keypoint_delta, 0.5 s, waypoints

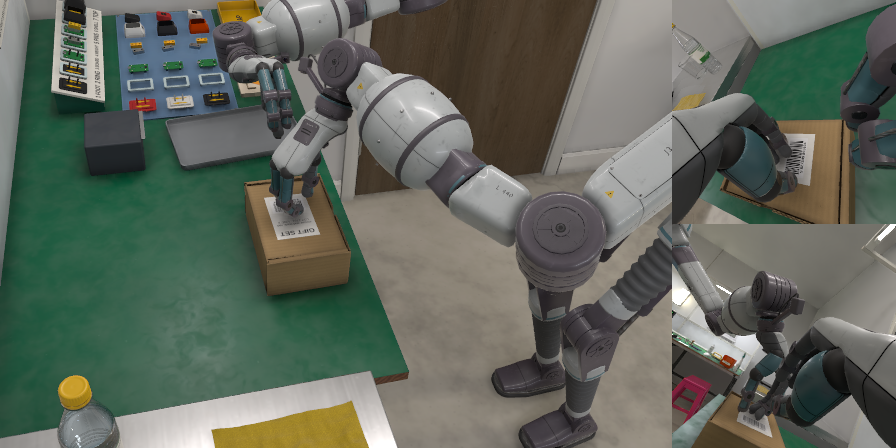R -60 755 1089, 29 56 -78, 18 -83 -53, 20, tips 22 37 153, 30 78 154, 6 78 154. L -17 826 972, 6 100 8, 63 -10 77, 22, tips 22 -36 153, 30 -79 154, 5 -79 154. Base. Camera 1731, 4 68 74, 100 -6 0

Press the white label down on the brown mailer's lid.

R499500501501495498499503503t501500500i500499500m500500500 L491514532503499504497500498t500500500i500499501m500500500 B500500500
